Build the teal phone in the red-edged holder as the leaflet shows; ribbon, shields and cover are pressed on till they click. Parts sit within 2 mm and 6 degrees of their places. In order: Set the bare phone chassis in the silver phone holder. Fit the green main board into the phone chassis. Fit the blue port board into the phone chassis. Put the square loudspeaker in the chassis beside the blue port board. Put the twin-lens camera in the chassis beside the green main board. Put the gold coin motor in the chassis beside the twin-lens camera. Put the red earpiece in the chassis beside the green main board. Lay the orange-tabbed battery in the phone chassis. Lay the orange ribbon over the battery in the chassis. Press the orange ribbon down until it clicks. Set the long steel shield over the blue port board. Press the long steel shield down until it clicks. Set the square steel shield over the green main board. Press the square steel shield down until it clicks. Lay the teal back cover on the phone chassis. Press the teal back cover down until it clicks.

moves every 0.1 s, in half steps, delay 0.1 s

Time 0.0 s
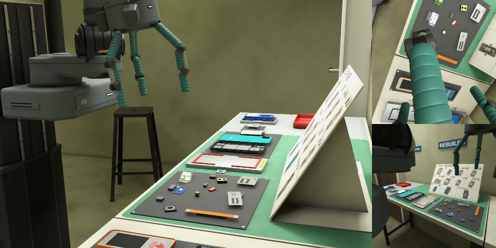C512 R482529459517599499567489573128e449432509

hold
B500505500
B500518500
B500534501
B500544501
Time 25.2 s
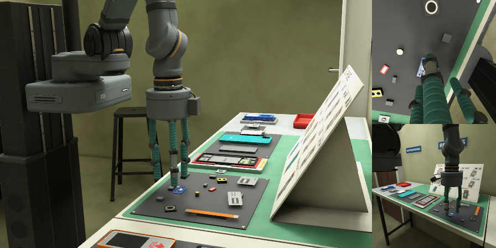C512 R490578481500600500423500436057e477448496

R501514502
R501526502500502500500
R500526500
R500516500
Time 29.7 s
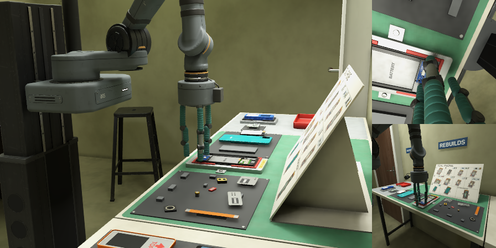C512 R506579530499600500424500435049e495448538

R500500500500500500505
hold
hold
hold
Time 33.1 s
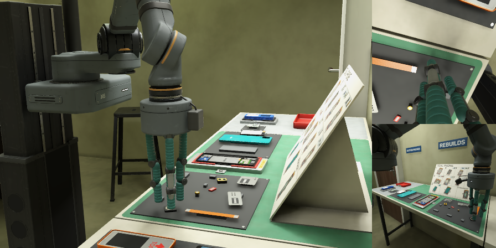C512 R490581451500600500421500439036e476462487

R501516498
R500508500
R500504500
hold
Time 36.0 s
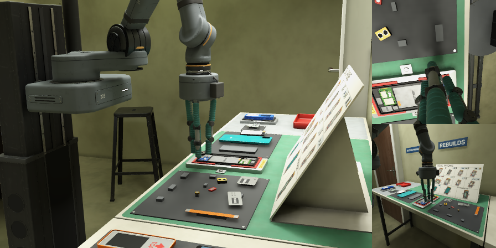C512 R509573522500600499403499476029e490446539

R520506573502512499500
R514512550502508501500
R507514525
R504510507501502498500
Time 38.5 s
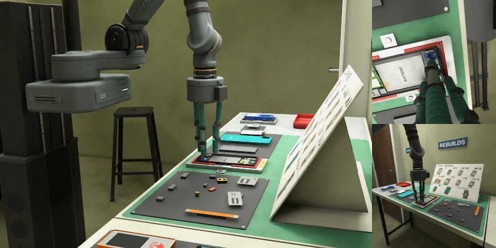C512 R512576534500600501402500482034e493447547

R506484460500490500500
R511496436500486500500
R512502416500482500500
R513502406500480500500
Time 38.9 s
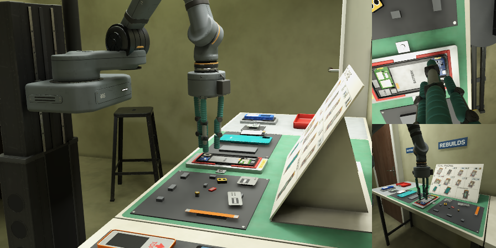C512 R514573523500600500403500474034e492448538

R513500402500478500500
R513500402498478499500
R514500404498480499500
R514502412498480499500
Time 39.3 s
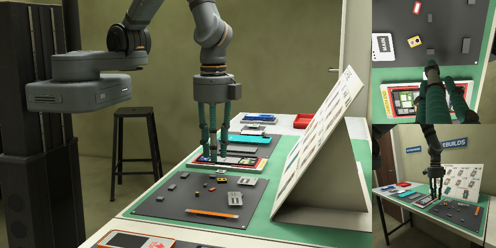C512 R517573501500600500409500459034e493452523

R509510434498486499500
R506516458499492498500
R504514480499494498500
R502510494
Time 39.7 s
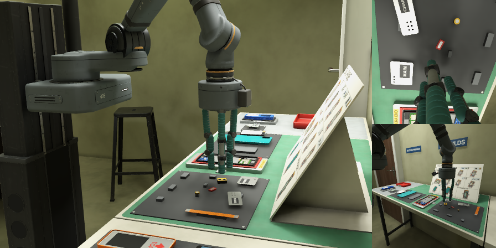C512 R519576489500600500413500450034e495456515

hold
R500502500
hold
hold
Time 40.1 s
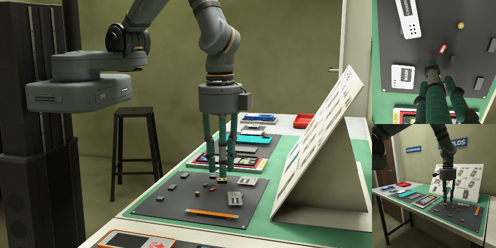C512 R519577488500600500414500449034e495456515

R502514501
R502526501501500502500
R502524501
R500516500
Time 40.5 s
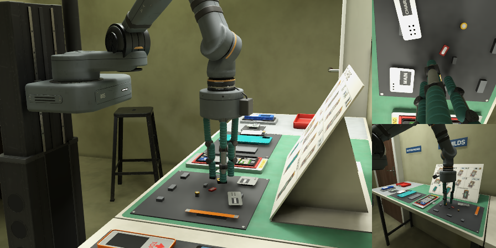C512 R519581488499600501414499449034e497459513

R500510500
hold
R502502501
hold
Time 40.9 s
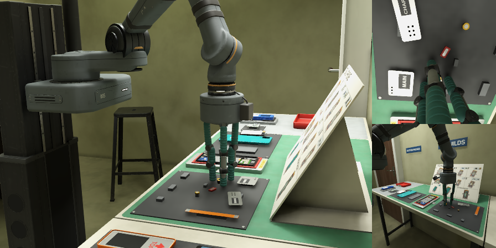C512 R519582488499600500414499449034e497460513

R500502500500500500491
hold
hold
hold
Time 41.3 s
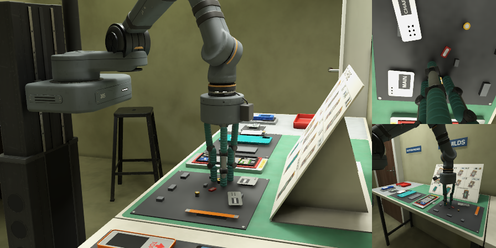C512 R519583488499600500414499449028e497460513

hold
hold
R500486500
R499470502500502500500
R503460509
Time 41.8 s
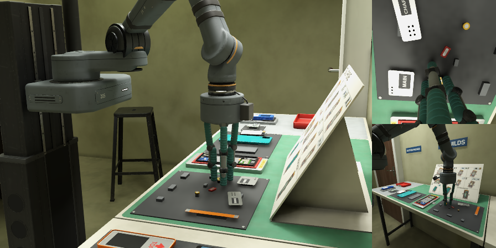C512 R519580488499600500414500450028e496458514

R511458520500504500500
R527472542500512500500
R543490565500520500500
R553500582500524500500
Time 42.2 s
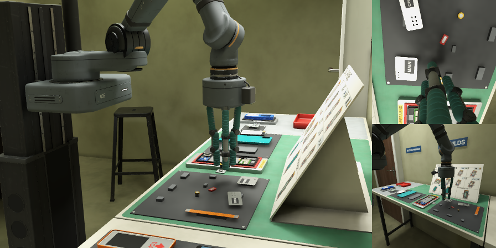C512 R523573495500600500410500456028e497454523

R559500591500526500500
R558500592500526500500
R553502587501524498500
R542506569501520498500
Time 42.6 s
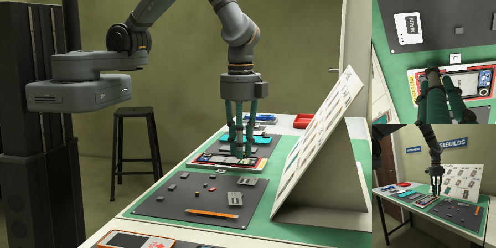C512 R536573515499600500403499474028e504455537

R530510546501514498500
R518510524
R506510508502502501500
hold
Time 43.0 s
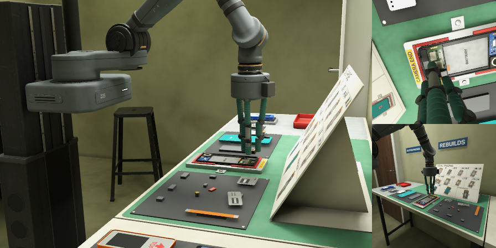C512 R541575524500600500402500483028e507457541

hold
hold
hold
R500508500
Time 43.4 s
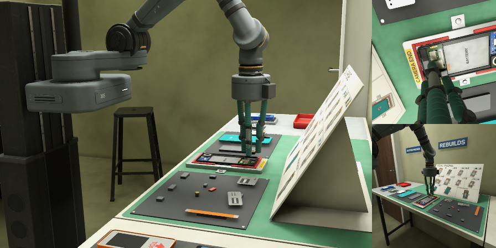C512 R541576524500600500401500483028e507457541

R500516500
R500516500
R502510501
R502504501
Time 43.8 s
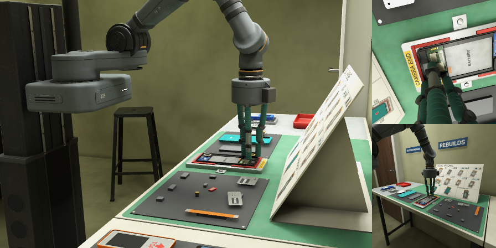C512 R541579524499600500401499483028e508459541

R500502500
R500502500
R500502500500502500505
hold
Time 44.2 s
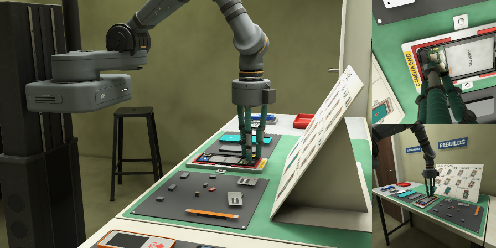C512 R542579524500600500401500483028e509460541

R500500500500500500500
hold
hold
hold
R499488502
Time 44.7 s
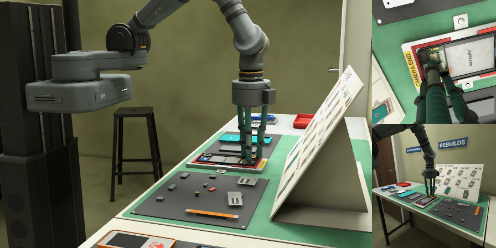C512 R542579524500600500401500483033e509460541

R498476499500500500488
R494472492500498500500
R485476481500496500500
R469486457500494500500
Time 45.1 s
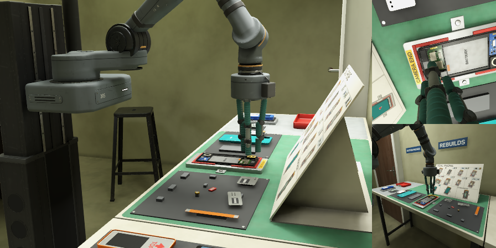C512 R540574522500600500402500482021e505456540

R452496436500492500500
R442500420500490500500
R438500415500488500500
R436500414499488502500
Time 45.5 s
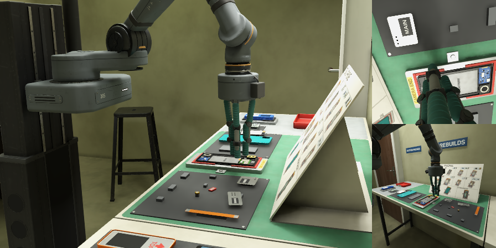C512 R528573506500600500403500474021e499453529

R436500414499488502500
R436500412500488500500
R438500413500488500500
R438500415499488502500
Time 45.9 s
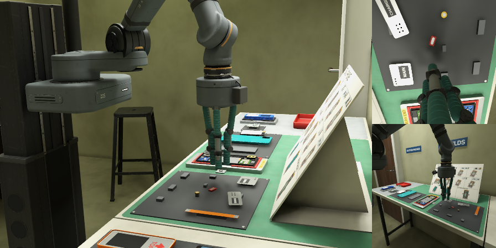C512 R514573486500600501406501465021e491453514

R440502422498488501500e467512450
R454508438498490499500
R468512459
R484514476499498502500
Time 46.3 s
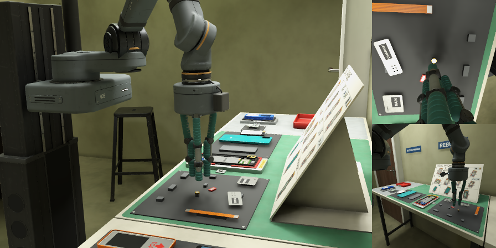C512 R504575472501600500409501459021e485455504

R495512490
hold
hold
hold
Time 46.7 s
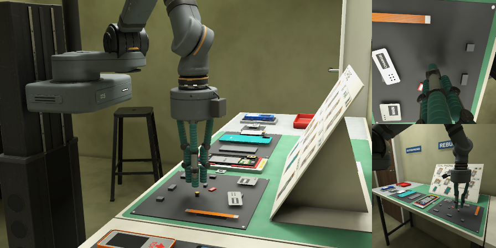C512 R503576471500600500409500459021e485456503

hold
R497516503
R494528505
R495524503
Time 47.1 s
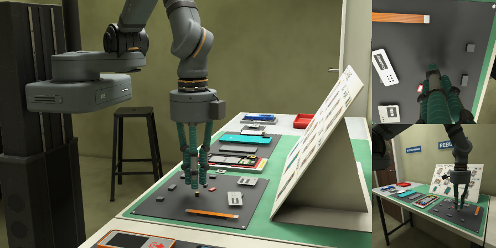C512 R503579472500600500409500459021e485458502

R498514499
R500508500
R500506500
hold
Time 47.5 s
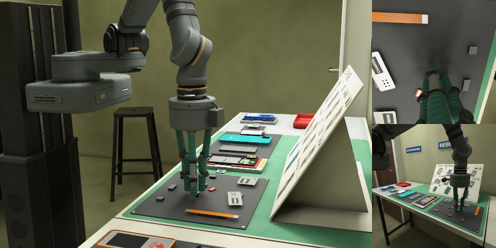C512 R502582472500600500409500459021e486460501

hold
R500500500500500500490
hold
hold
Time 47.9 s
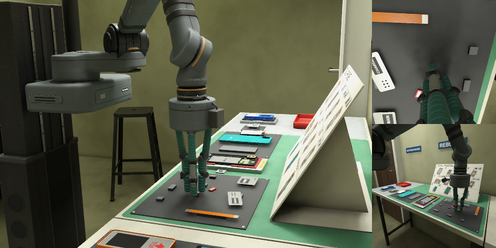C512 R502582472500600500409500459015e486460501

hold
hold
hold
R500486500
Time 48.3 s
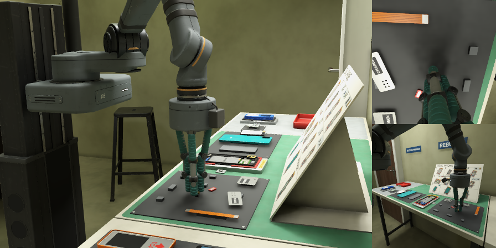C512 R502582472500600500409500459013e486460501

R499472502
R504462507500498500500
R511462520
R527476543500494500500
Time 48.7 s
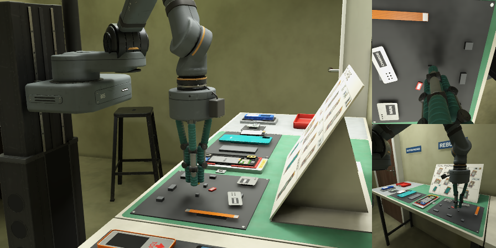C512 R503575474500600500409500458013e485455505

R542492569500490500500
R552500584500488500500
R556502592502488501500
R556500594502488501500
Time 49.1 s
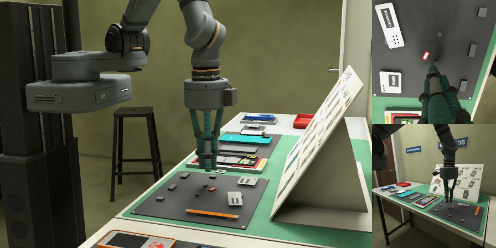C512 R514574491500600500413500450013e491452518

R556500594500488500500
R557500594500486500500
R556500594500486500500
R556500592501488498500
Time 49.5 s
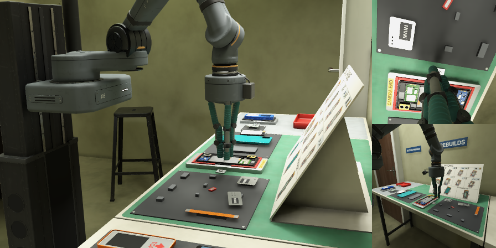C512 R526574512499600500419499442013e499452533

R553502587501490498500
R542506571502490499500
R529510550
R515512525500496500500
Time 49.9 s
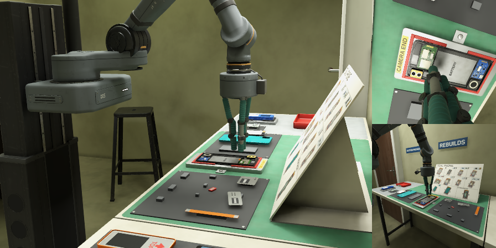C512 R535575528500600500423500436013e504453543

R507512506
R502506501501500498500
hold
hold
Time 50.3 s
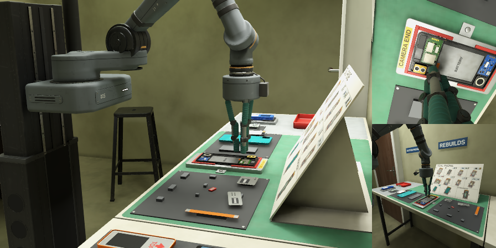C512 R536576529500600500423500436013e505454544

hold
R498508499
R498516499
R500514500501500502500
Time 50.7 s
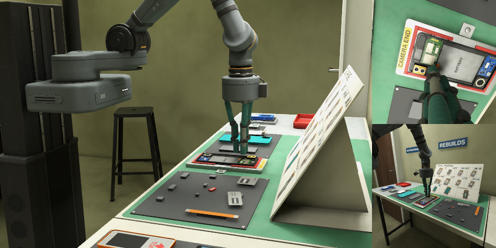C512 R536578529500600500423500436013e506455543

R500508500
R501504498
R500504500
hold
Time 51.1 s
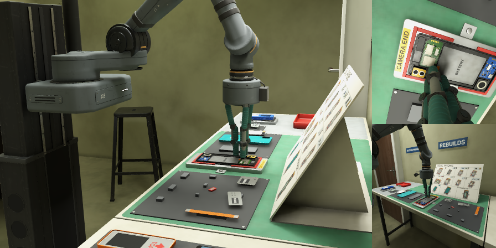C512 R536579529499600500423500436013e507457543

R500500500500500500506
hold
hold
hold
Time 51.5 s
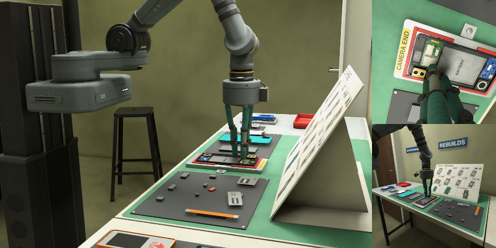C512 R536579529499600500423500436020e507456543

hold
hold
R500490500
R500480500
R497472495500498500500
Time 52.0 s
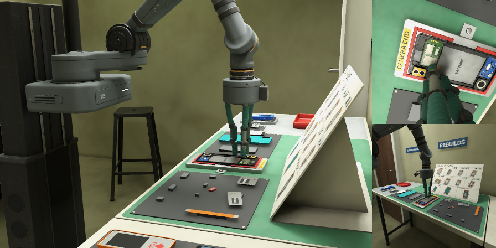C512 R536577529499600500423500436019e506455543

R494472486500494500511
R485482466500486500500
R477496443500478500500
R468500424500472500500
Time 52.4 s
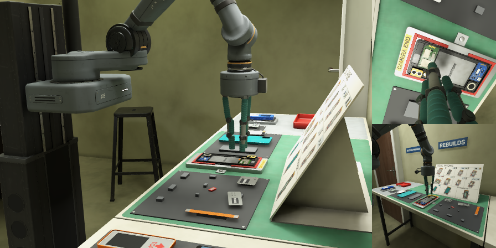C512 R533573522500600500430500428031e502452539

R464500412500468500500
R462500409500466500500
R462500409500466500500
R462500409498466499500
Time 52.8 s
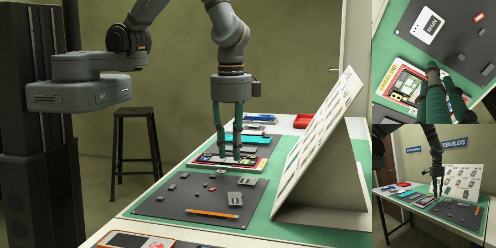C512 R525573502500600501451501413031e497452524

R462500409498466499500
R463502414499466502500
R465504421499470502500
R474512440498478499500
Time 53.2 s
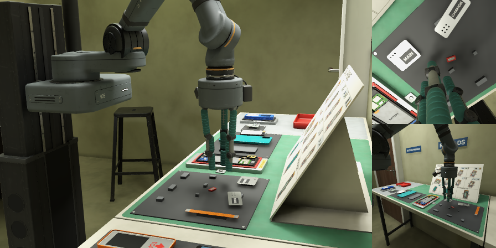C512 R517574483500600501474501403031e492454510

R485520460498484499500
R493520481
R499514496
R500506500
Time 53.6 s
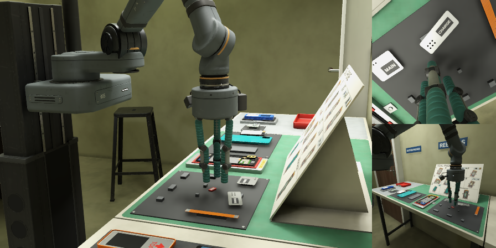C512 R515578477500600500481500402031e492457505

hold
hold
hold
R500514500
R500526500
